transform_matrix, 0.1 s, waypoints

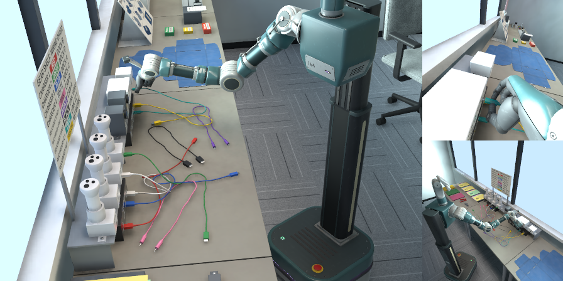R 466 -695 124, 35 -25 -90, -59 -81 -1, 1, tips 17 35 106, 19 56 108, 7 45 63, -10 43 56, -22 42 51. Base. Camera 1247 1087 1168, -45 -69 -57, -82 57 -5
matrix: 0.725 -0.591 0.354 0.466 -0.534 -0.807 -0.253 -0.695 0.435 -0.005 -0.900 0.124; gripper: 0.001; thumb: 0.017 0.035 0.106; index: 0.019 0.056 0.108; middle: 0.007 0.045 0.063; ring: -0.010 0.043 0.056; little: -0.022 0.042 0.051
base: 0.000 0.000 0.000

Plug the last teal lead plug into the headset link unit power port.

matrix: 0.726 -0.589 0.356 0.467 -0.531 -0.808 -0.254 -0.695 0.438 -0.005 -0.899 0.124; thumb: 0.021 0.052 0.096; index: 0.022 0.040 0.097; little: -0.021 0.041 0.052
